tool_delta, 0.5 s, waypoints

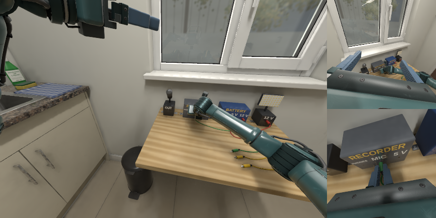R 197 374 576, 14 69 71, 98 1 -20, 11. L -62 -44 326, 69 11 71, 69 18 -70, 110. Base. Camera 424, 0 50 87, 100 0 0

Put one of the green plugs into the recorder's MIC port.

R511502510499501501489 L500500500 B500500500
